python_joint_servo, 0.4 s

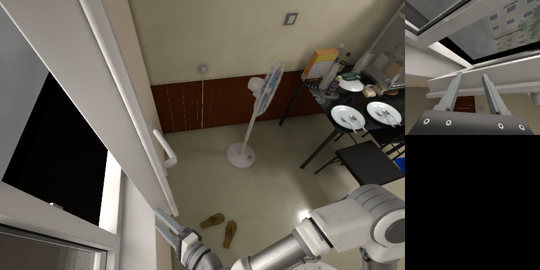R joints -3 36 78 119 53 -62 50, 383 483 1338, 78 55 -30, 46 -19 86, 46. Torso joints 453. Camera 228 400 1948, 56 -15 -82, -25 -97 1
arm.servo_j([-0.046, 0.627, 1.367, 2.074, 0.930, -1.076, 0.872])
arm.gripper.move(0.046)
torso.move(0.453)

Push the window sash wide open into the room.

arm.servo_j([-0.415, 0.819, 1.188, 1.680, 1.227, -1.279, 0.633])
